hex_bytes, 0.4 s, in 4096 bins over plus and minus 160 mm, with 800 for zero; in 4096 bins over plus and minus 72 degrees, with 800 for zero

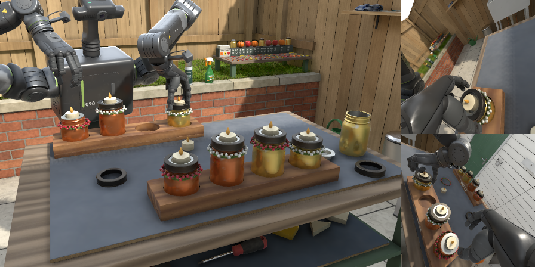R -377 212 963, 2 100 -1, 83 -2 -55, 49, tips 15 14 125, 24 79 126, 6 78 126, -10 40 66, -22 39 59. L -72 311 1090, 1 100 2, -45 2 -89, 86, tips 15 4 124, 24 -97 125, 6 -97 125, -10 -40 66, -21 -39 59. Base. Camera 1290, 0 36 93, 100 0 0

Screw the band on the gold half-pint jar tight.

8008008008008008007CA8008008008008008008008008008008008008008008007FE80480080080080037C8057BD800800842801800838800800800800800800800800800800
